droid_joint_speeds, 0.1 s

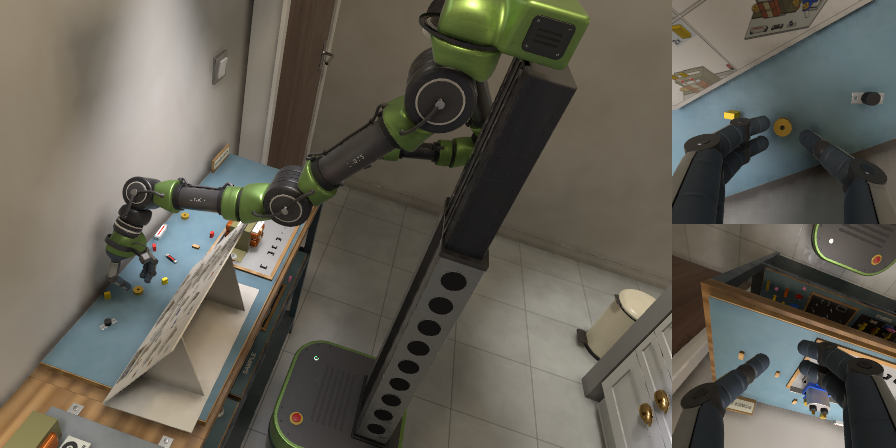R joints -14 -43 127 -50 -66 -79, 290 -261 143, 34 0 -94, -38 91 -14, 29, tips 0 -24 145, 12 22 146, -12 22 147. L joints 3 30 49 -36 -67 -116, 625 313 73, -17 -1 -99, 50 86 -9, 29, tips 0 24 145, 12 -23 147, -12 -23 147. Torso joints 832. Base. Camera 135 1051 1021, 6 -78 -62, -95 -23 21

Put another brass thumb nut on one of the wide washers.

[0.00, 0.01, 0.00, 0.00, -0.01, 0.00, 0.77, 0.000, 0.000, 0.000, 0.000, 0.000, 0.000, 0.000, 0.000, 0.000, 0.00, 0.06, -0.11, -0.01, 0.01, 0.01, 0.77, 0.000, 0.000, 0.000, 0.000, 0.000, 0.000, 0.000, 0.000, 0.000, 0.000, 0.000, 0.000, 0.00]
